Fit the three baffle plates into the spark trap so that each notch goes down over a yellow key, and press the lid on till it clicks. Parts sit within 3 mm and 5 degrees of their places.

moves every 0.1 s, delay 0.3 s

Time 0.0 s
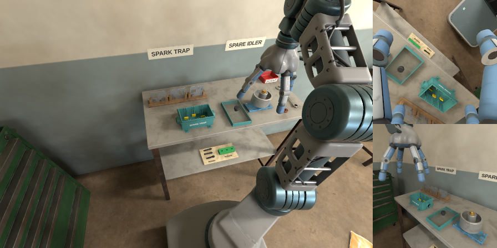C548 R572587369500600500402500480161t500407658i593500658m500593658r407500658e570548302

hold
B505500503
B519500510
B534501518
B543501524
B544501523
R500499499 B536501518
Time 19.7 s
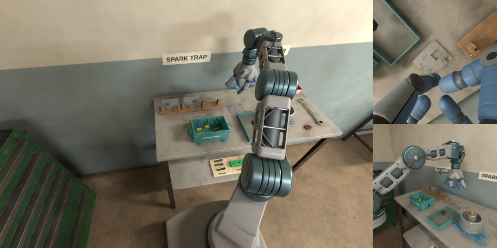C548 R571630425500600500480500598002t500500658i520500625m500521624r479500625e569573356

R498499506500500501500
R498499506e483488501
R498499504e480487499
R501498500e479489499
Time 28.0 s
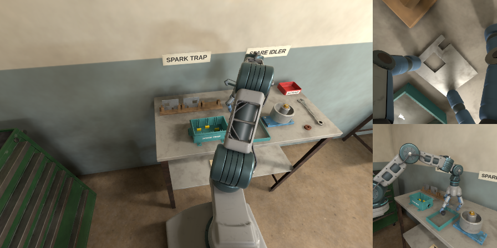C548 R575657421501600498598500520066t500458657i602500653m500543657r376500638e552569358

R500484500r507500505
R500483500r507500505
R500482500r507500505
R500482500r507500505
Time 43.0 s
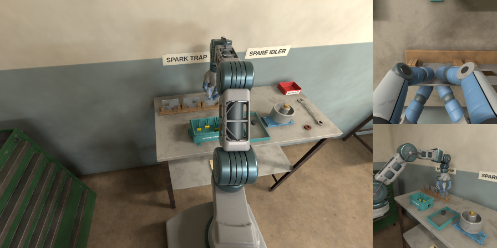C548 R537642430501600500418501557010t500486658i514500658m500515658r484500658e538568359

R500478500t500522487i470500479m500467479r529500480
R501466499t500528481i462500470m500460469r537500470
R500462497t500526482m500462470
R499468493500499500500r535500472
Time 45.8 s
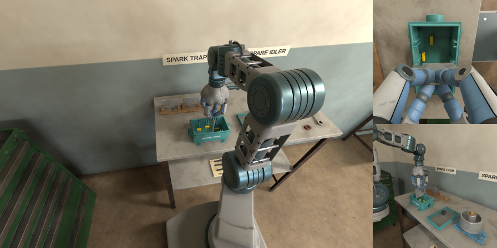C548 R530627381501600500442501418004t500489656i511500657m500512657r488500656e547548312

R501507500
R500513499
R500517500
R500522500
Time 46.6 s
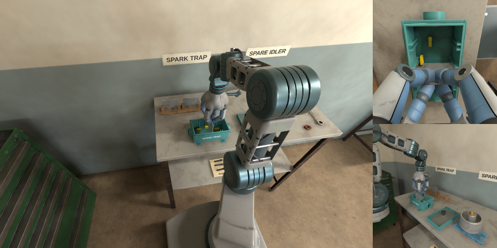C548 R530637381497600498441496419004t500489656i511500657m500512657r488500656e547548315

R500506500
hold
hold
Rt500519488i472500480m501470479r528500480
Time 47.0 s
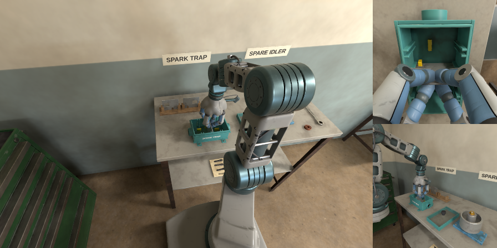C548 R530643381497600498441496419004t500489656i511500657m500512657r488500656e547548318

R500500499t500507496i490500494m500489494r510500494
Rt500499500i501500500m500501500r499500500
R500498500t500497500i503500500m500503500r497500500
R500492500t500495500i505500500m500505500r495500500
R500484500t500489500i511500500m500510500r490500500
R497476502500501500500t500488500i512500500m500510499r489500500
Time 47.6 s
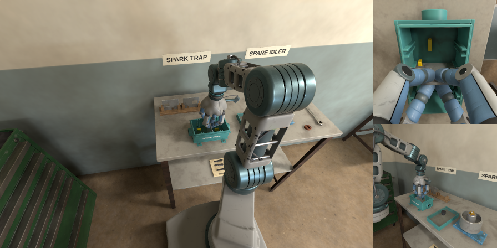C548 R530643381497600498441497419007t500487657i513500657m500514658r486500657e547548318

R493473505500502500500t500493500i507500500m500506500r494500500
R487477511500506500500t500499500i502500500m500502500r499500500
R481484515500512500500
R475493520500521499500
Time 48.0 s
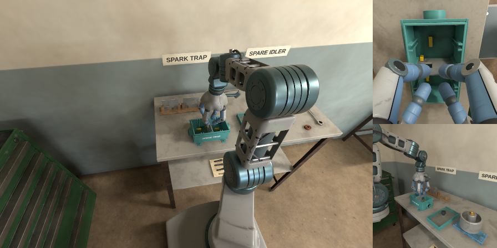C548 R529634382497600498440497420030t500475657i524500657m500524657r475500657e546548316

R470498524500529499500
R467500526500533499500
R467500527501535499500
R467500527501536499500
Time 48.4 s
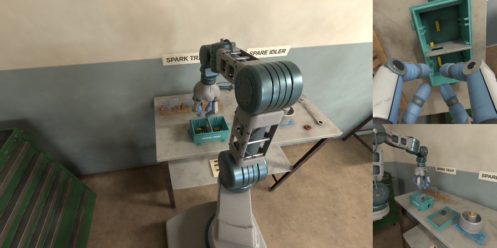C548 R520630389497600499423497436028t500477657i524500657m500524657r476500657e542548320

R467500526501536499500
R467501526500535500500
R467500527500535500500
R467500527500536499500
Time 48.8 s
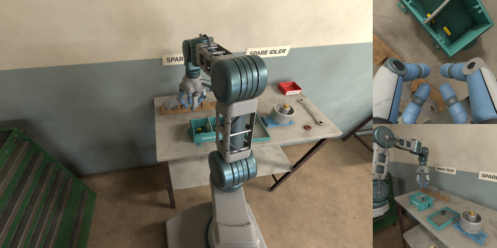C548 R506629400499600500402499483028t500477657i524500657m500524657r477500657e531551331

R466501527501535499500
R466504526501528500500
R469506525500520500500
R480510518500511500500
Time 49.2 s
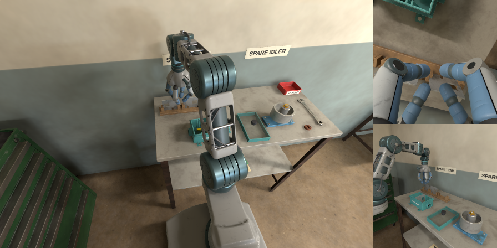C548 R492630411500600500406500535028t500477657i524500657m500524657r477500657e519557343

R490512509501504500500
R498507503
hold
R499500500
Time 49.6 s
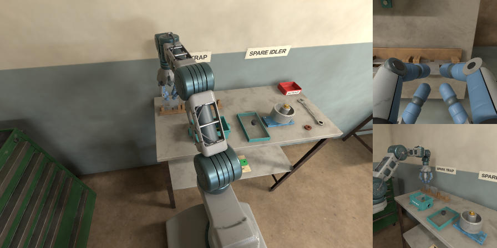C548 R481633420501600499418501557028t500477657i524500657m500524657r477500657e508567353

hold
R500501500
R500506500500500501500
R500512500t500499500m500499500
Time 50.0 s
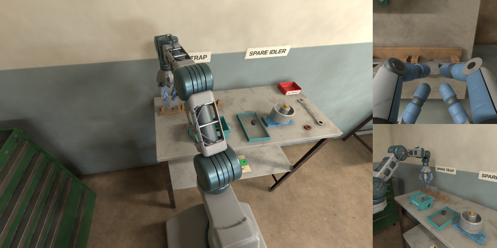C548 R480634420501600500418500558028t500477657i524500657m500524657r477500657e507568353

R501515500t500505498i492500497m500491496r508500497
R500515500t500504500i496500500m500496500r504500500
R500511500t500503501m500496501r503500501
R500506500t500502502i499500502m500499502r501500502
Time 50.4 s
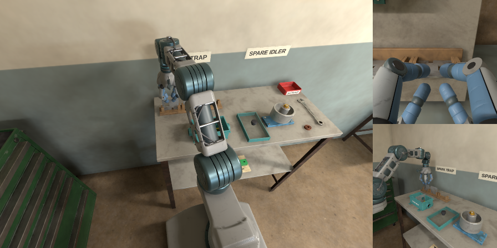C548 R480638420500600500418500558028t500477657i523500657m500523657r477500657e508568354

Rt500503501i497500501m500497501r503500501
Rt500505500i496500500m500495500r505500500
Rt500506500i495500500m500495500r505500500
Rt500506500i495500500m500495500r505500500
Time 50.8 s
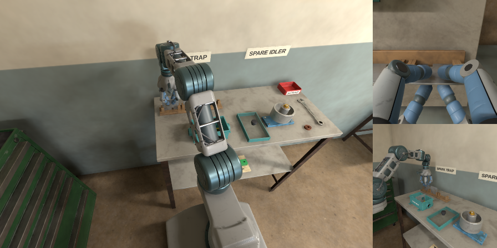C548 R480642420500600500418500558019t500481658i519500657m500518658r481500657e508568354

Rt500501500i495500500m500499500r505500500
Rt500503498i497500498m500496498r503500498
Rt500513492i483500490m500481489r518500489
Rt500523486i470500479m500468478r531500478
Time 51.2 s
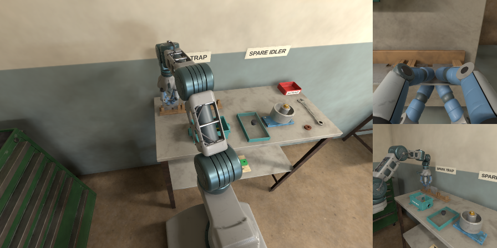C548 R480642420500600500418500558010t500486659i514500658m500515658r486500658e508568354

R501499500t500527482i463500471m500462470r538500470
R501492500t500525483i465500472r536500471
R500483500
R500470499m500464472
R501460499i466500473
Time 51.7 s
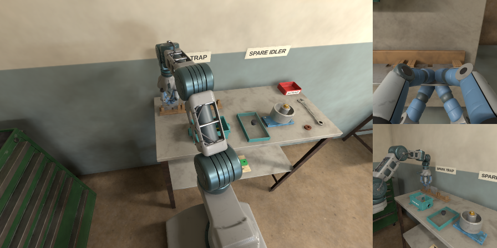C548 R480642420500600500418500558004t500489656i512500656m500512657r488500656e508568354

R506462496
R512471492499497500500
R522483486499491500500
R531491481500485500500
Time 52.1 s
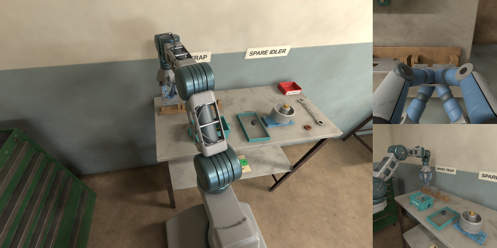C548 R480630420500600500418499558004t500489656i511500656m500511657r488500656e508567353

R536496477500476500500
R537499476500468499500
R538500476499465499500
R539500476499465500500
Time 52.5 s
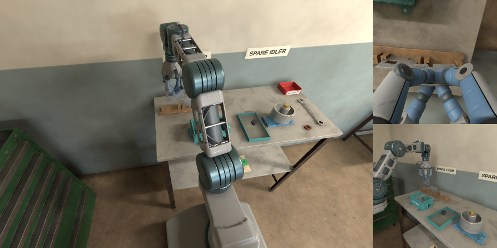C548 R489622415500600500412500547004t500489656i511500656m500511657r488500656e515561347

R539499476499465500500
R538500476500465500500
R537500476500465499500
R538499476500465499500
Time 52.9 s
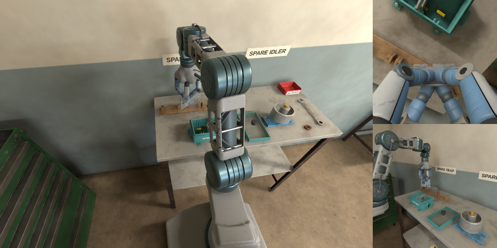C548 R505622405500600500400500500004t500489656i511500656m500511657r488500656e527553336

R539499475499465500500
R539500475499467500500
R538503476500473500500
R535505478500481500500
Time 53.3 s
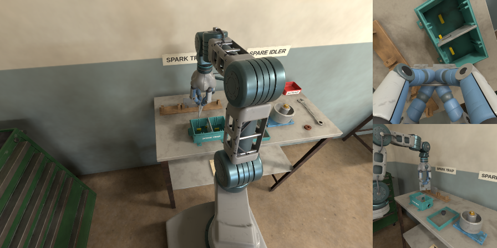C548 R522622395500600501413501450004t500489656i511500656m500511657r488500656e539549324

R524509485499490499500
R512511493
R503508498
hold
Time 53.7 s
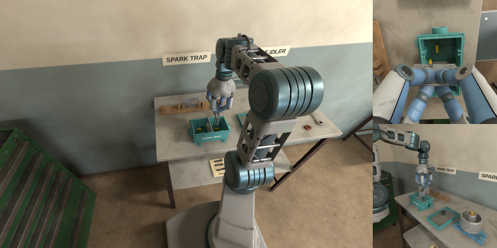C548 R538624384500600501440500420004t500489656i511500656m500511657r488500656e549548313

hold
hold
hold
Rt500523485
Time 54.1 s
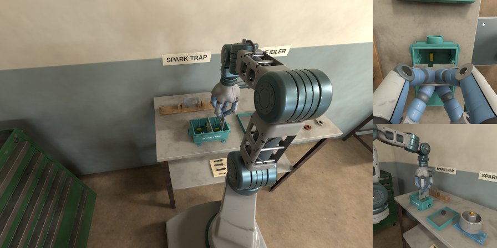C548 R541627382501600500442500418004t500489656i511500656m500511657r488500656e550548312

R500501500500500501500
R500503500500501502500
R501505500500501502500
R501507500
R500511500500500501500
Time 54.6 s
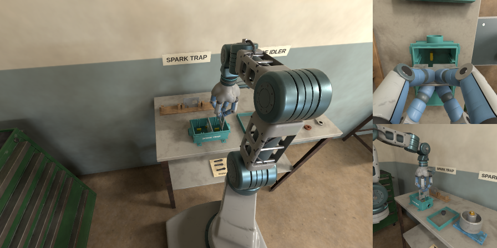C548 R541627382500600500442500418004t500489656i511500656m500511657r488500656e550548313

R500515500
R501519500
R500523500
R500523500
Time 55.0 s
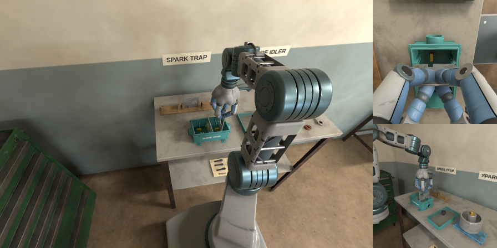C548 R541631382498600500442499419004t500489656i511500656m500511657r488500656e551548313

R500519500
R500513500
R500508500
hold
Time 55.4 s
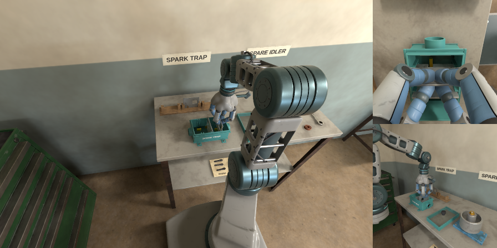C548 R541640383498600499442498419004t500489656i511500656m500511657r488500656e551548316

hold
R500501500
hold
Rm499464471r536500471
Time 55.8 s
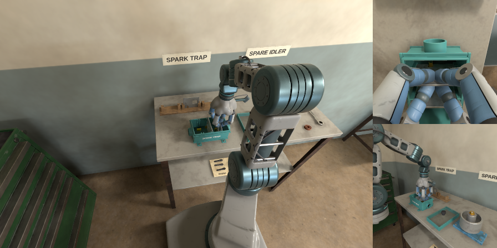C548 R541644383498600500442499419004t500489656i511500656m500511656r488500656e550548318

Rt500512493i481500488m500480487r520500487
R500500500t500501500i499500500m500500501r499500500
Rt500498500i502500500m500502500r498500500
R500500500t500496500i504500500m500504500r496500500
R500496500t500491500i509500500m500509500r491500500
R500488500t500489500i511500500m500510499r490500500
R499479501m500509500
R498473503500501500500t500497500i504500500m500504500r497500500
R494474507500505500500t500500501i500500501
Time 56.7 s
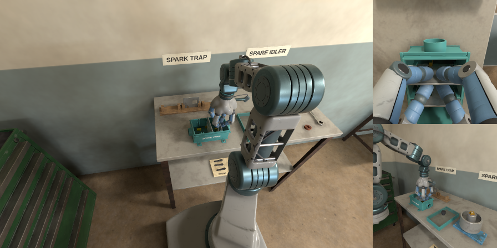C548 R541642383498600500442499419022t500479657i520500657m500520657r480500657e551548317

R490479512500510500500
R486487519499517499500m500499500
R482494524499525499500
R479498527500531500500
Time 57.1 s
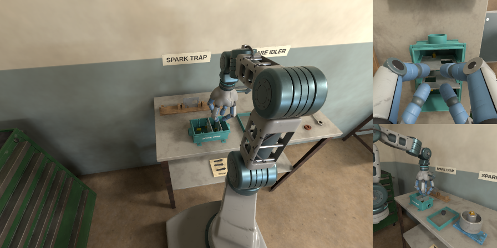C548 R539631386498600500436499424029t500476658i524500657m500524657r476500657e549548316

R479499528501534500500
R479500529501535499500
R478500529500535499500
R478500529500535500500
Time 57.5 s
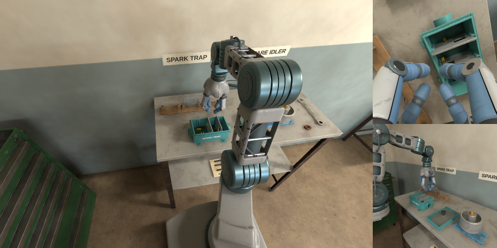C548 R532629395499600500412499452028t500476658i523500658m500523657r476500657e544549324

R478500529501535500500
R478501529500535500500
R477500529500535500500
R478502529500532499500
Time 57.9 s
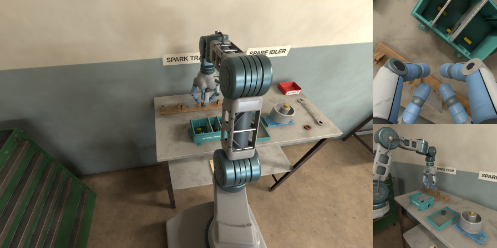C548 R522629408500600500400500502028t500476658i523500658m500523657r476500657e536553336

R479505529501526499500
R483509523501516500500
R490511514501507500500
R496509506
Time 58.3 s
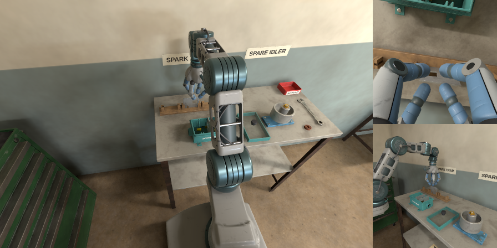C548 R512630421501600500415501552028t500476658i523500658m500523657r476500657e525562351

hold
R500501500500500501500
hold
hold
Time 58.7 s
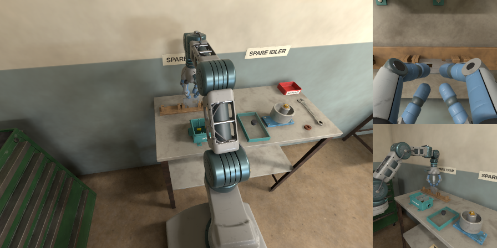C548 R509634425501600500418501558028t500476658i523500658m500523657r476500657e523565355

hold
R499507500
R499514500t500501499i499500499r499500500
R500516500t500504498i494500497m500495498r504500498
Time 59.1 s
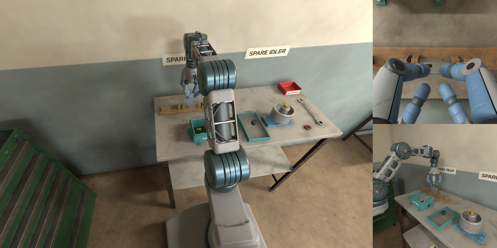C548 R509634425500600500418500558028t500476658i523500658m500523657r476500657e523565355

R500514500t500505500i495500500m500496501r503500501
R500510499r503500501
R500506499t500503501m500497501r502500501
R500502500t500505500i496500500m500495500r504500500
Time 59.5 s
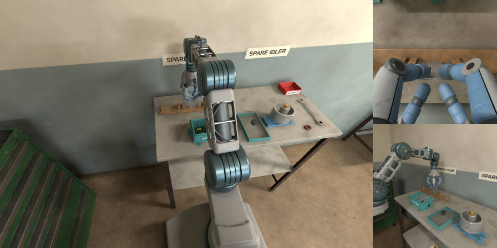C548 R509639425500600500418500558024t500479657i520500656m500522656r478500656e523565355

Rt500505500i495500500m500494500r505500500
Rt500505500i495500500m500495500r505500500
R500500500t500505500i495500500m500495500r505500500
Rt500500499i498500500m500500499r505500500
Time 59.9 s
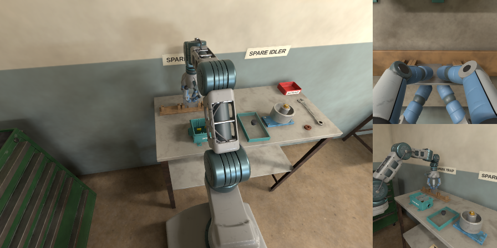C548 R509642425500600500418500558014t500484658i517500657m500517658r481500657e523566355

Rt500505498i493500497m500492496r507500497
Rt500515491i478500487m500476486r521500487
Rt500524485i466500475m500464475r533500476
R500498500t500526482i463500470m500462470r536500471
R500491500m500463471r535500473
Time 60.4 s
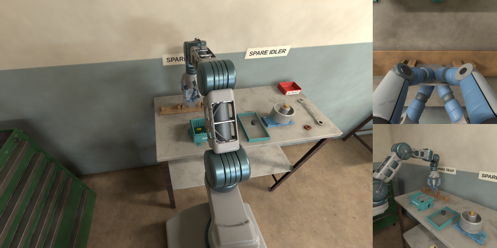C548 R509642425500600500418500558008t500487657i513500658m500514658r486500658e523566355

R500481500r534500473
R500468499t500524484
R500460498
R502464492500502500500
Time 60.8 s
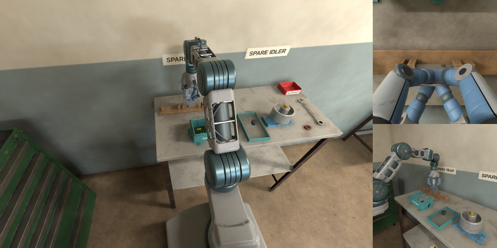C548 R509638425500600500418500558004t500489656i511500656m500512657r488500656e523565355

R503474486500506500500
R505484478499515500500
R506492472499524500500
R507497469500532500500
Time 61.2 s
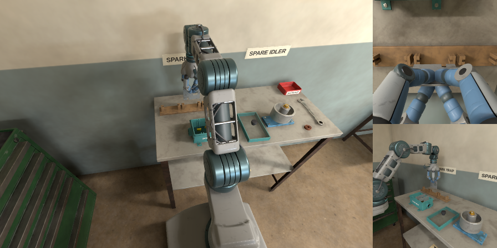C548 R509625423500600501420500560004t500489656i511500656m500512657r488500656e524563353

R507499468500536500500
R507499468500537500500
R507500469499537500500
R507500469499537500500
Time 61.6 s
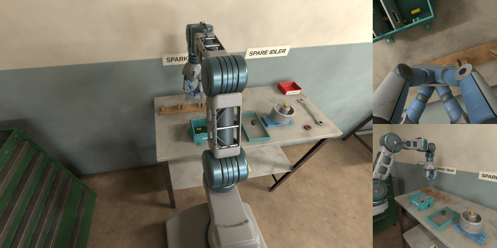C548 R512622410500600501454499589004t500489656i511500656m500512657r488500656e525554338

R507500469500538500500
R507499468500538500500
R507500468499537500500
R508503467499533500500e501497470
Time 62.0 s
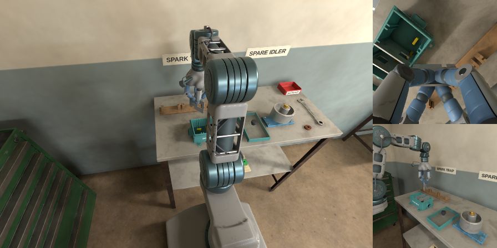C548 R515622398500600501501499600004t500489656i511500656m500512657r488500656e526550328

R507506468499526500500e502498470
R506509476500516500500
R503511487
R501508496
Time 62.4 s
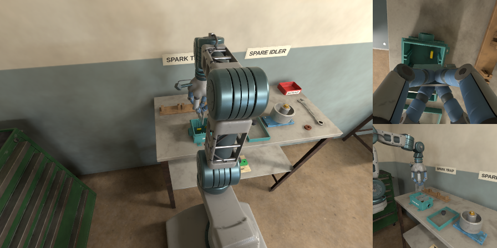C548 R518624382500600501553499585004t500489656i511500656m500512657r488500656e526548311

hold
hold
hold
R499501500500500499500
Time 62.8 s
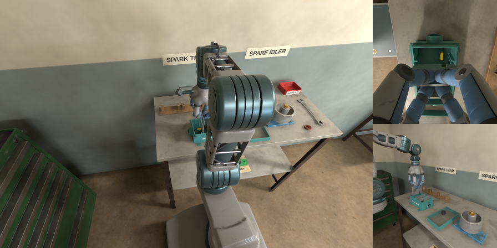C548 R519627379500600501558499582004t500489656i511500656m500512657r488500656e526548308

R498503499501501498500
R498506499
R499508500
R501513500
R500517500
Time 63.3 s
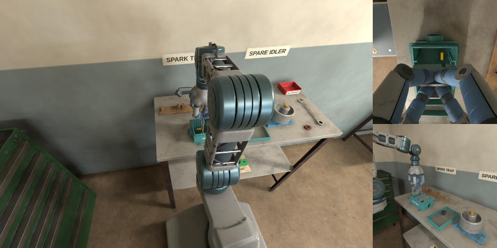C548 R519628379501600501558498581004t500489656i511500656m500512657r488500656e525548308

R500521500m501464472
R500524500
R500522500
R500516499
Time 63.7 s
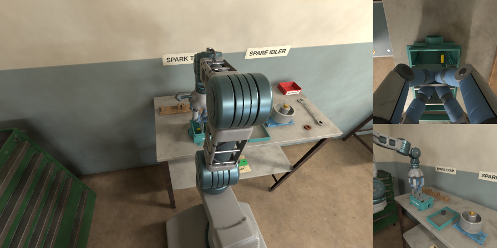C548 R519635379502600501559498581004t500489656i511500656m500512657r488500656e525548310

R500510500
R500505500
R500502500
hold
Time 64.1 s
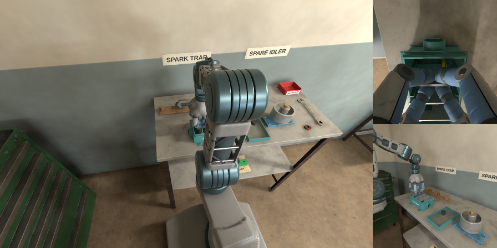C548 R519643379502600501558498581004t500489656i511500656m500512657r488500656e524548312

hold
Rt500512493i480500487m501480488r519500488
Rt500501500i499500500m500500499r500500501
Rt500498500i502500500m500502500r498500500
Rt500496500i504500500m500504500r496500500
Rt500490500i510500500m500509500r491500500
Rt500489500i511500500m500510500r489500500
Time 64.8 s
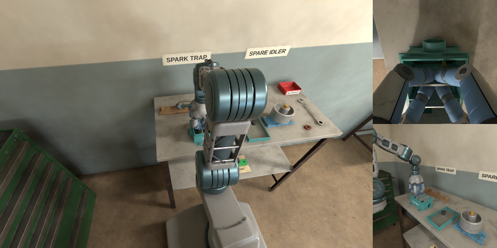C548 R519644379502600502558498581008t500487657i513500657m500514657r486500657e524548313

hold
Rt500497500i504500500m500503500r497500500
Ri501500500
R500499500
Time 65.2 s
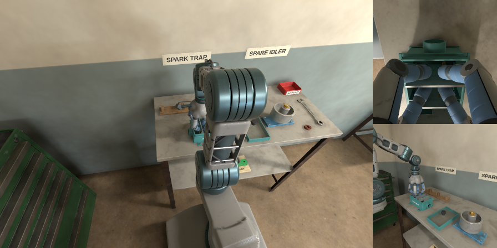C548 R519644379502600501558498581025t500478657i522500657m500522657r478500657e524548313

R501494500
R501486500
R505479501t500492500i507500500m500508500r492500500
R511475502
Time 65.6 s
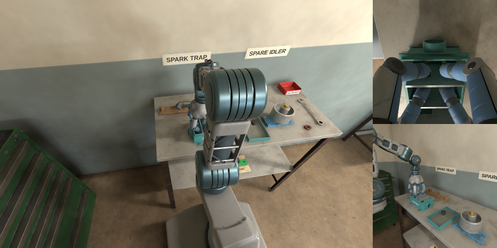C548 R519644379502600501558498581029t500476657i524500657m500524657r476500657e524548313

R520478503
R530485504i503500500
R543493506
R555498509
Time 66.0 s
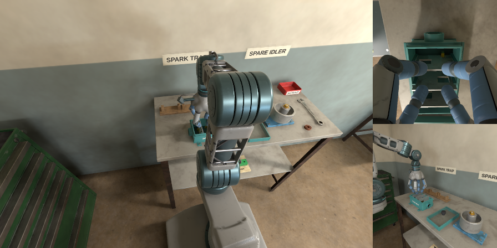C548 R522635379502600502558497581041t500469657i529500657m500530657r470500657e525548310

R562500510499501501500
R564500510
R565500510500501500500
R565500510500501500500
